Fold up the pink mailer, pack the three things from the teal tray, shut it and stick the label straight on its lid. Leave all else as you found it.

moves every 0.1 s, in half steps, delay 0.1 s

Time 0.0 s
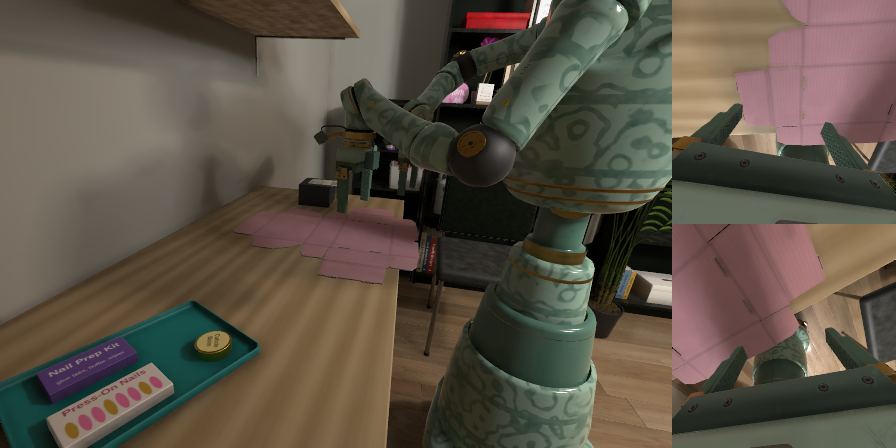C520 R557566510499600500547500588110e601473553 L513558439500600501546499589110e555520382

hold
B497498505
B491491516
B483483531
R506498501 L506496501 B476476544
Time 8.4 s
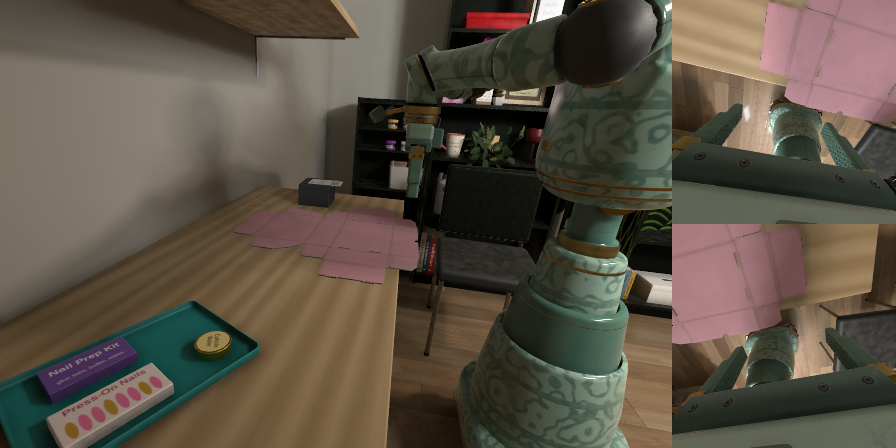C520 R561544518500600500519500598110e616484565 L541544425500600500520500598110e574484360

R502498499
hold
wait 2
L502498499
R500498500e497504502 Le496500498
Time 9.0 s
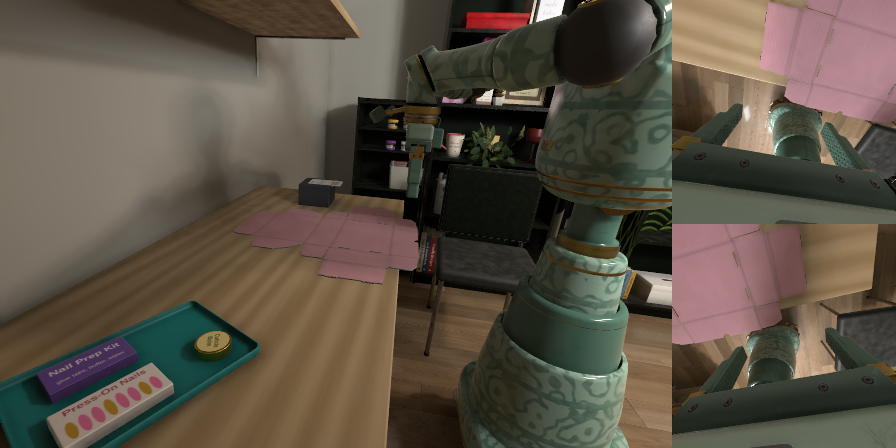C520 R561544518500600500520500598110e616484565 L541544425500600500520500598110e574485360

Re496506505 L500498500e494506499
Re496508505 Le493510500
Re494510506 Le492508498
R502496499e493510507 Le491510496
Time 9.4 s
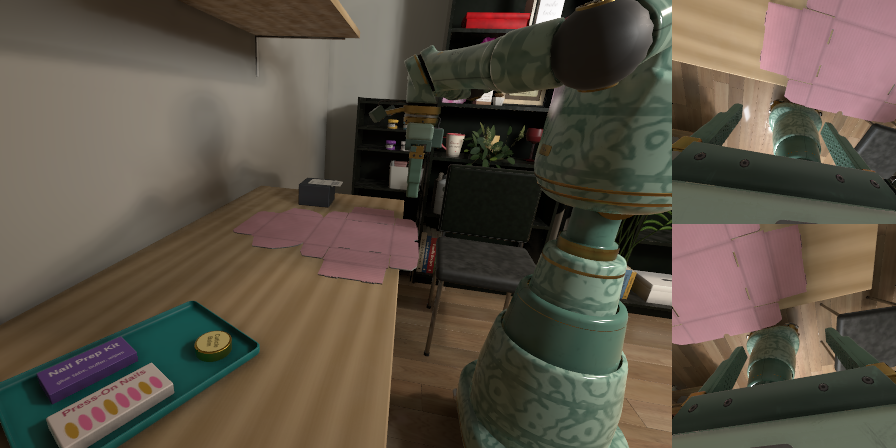C520 R561544518500600500520500598110e615486566 L541544425500600500520500598110e573486360

Re494512509 L503496501e491514496
Re491514508 L500496500e489514497
Re491516508 Le486514497
Re489516509 Le486516497
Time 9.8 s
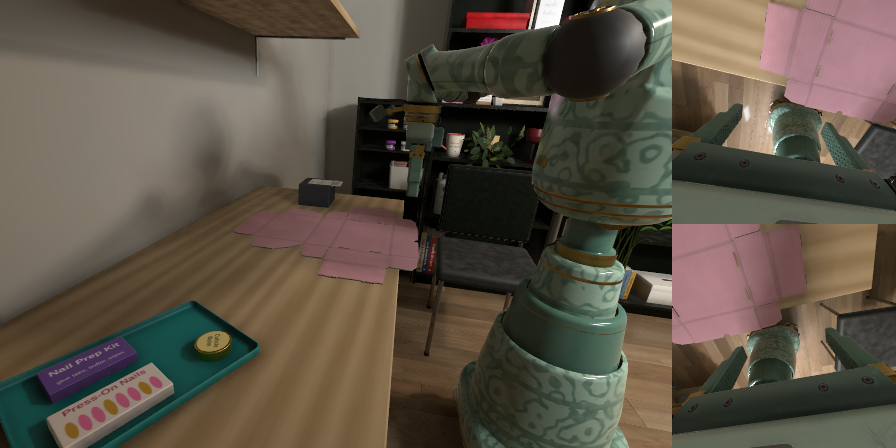C520 R561544518500600500520500598110e614488568 L541544425500600500520500598110e571488359

Re487516510 Le486518497
Re487516510 Le485518495
Re487518510 Le483516496
Re487518510 L501498502e485516498
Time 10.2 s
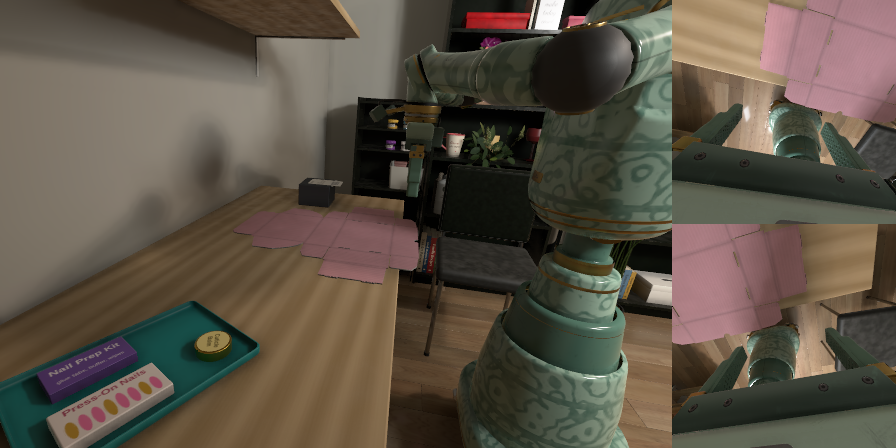C520 R561544518500600500520500598110e612492570 L541544425500600500520500598110e568492358

R500498500e486516508 Le485516498
Re486514508 Le485516498
Re486514508 Le485516498
Re486514508 Le485514498
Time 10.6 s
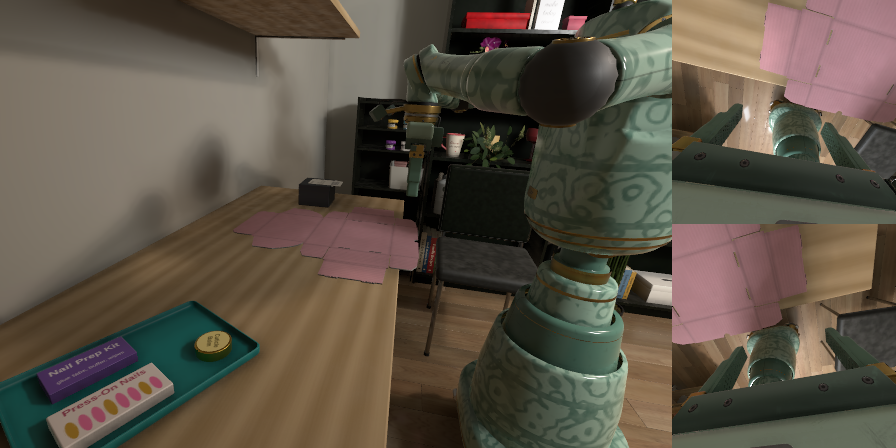C520 R561544518500600500520500598110e609496572 L541544426500600500521500598110e564496357

Re486514508 Le485514498
Re485514507 Le485514498
R500500500e485514507 L500500500e486514499
Re487514506 Le486514499
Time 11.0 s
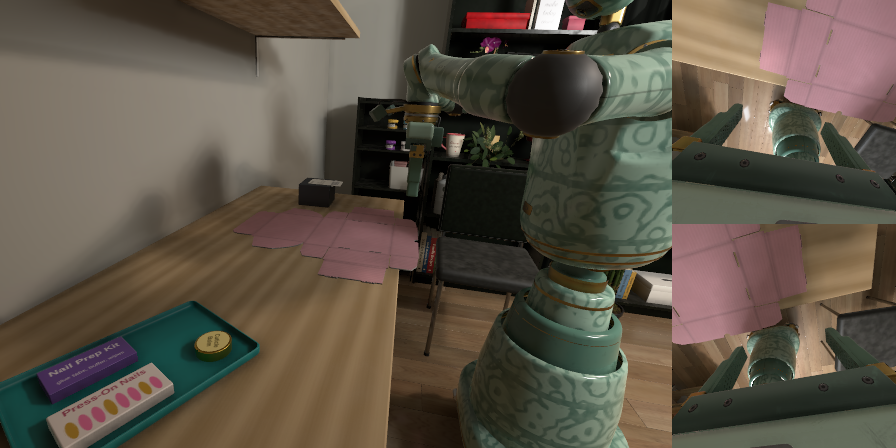C520 R561544518500600500520500598110e606499574 L541544425499600500521500598110e561499356

Re487514506 Le486514499
Re487512506 Le487512501
Re489510505 Le488510500
R500500500e492508502 Le491508501
